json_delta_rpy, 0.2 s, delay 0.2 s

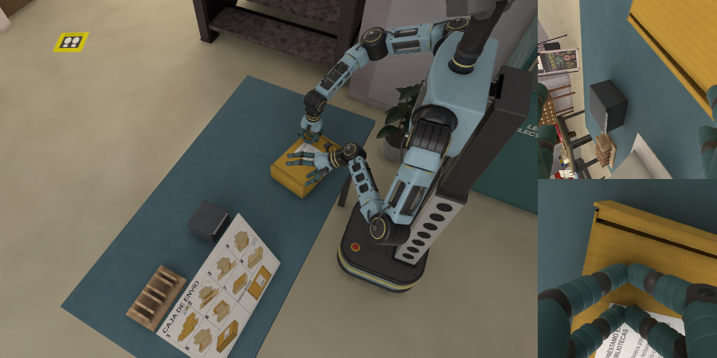R 468 18 876, 4 0 -100, -100 0 -4, 0, tips 19 -6 129, 19 6 129, -19 4 129, -19 -8 129. L 432 229 949, 79 25 -56, -56 -9 -82, 112, tips 18 66 131, 19 -66 131, -19 -66 131, -19 66 131. Base. Camera 174 980 2121, 25 -48 -84, -91 -41 -4

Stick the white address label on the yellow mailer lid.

{"right": {"position": {"x": -0.3, "y": -0.2, "z": 7.6}, "index": {"index_x": 0.0, "index_y": -0.9, "index_z": 0.5}}}
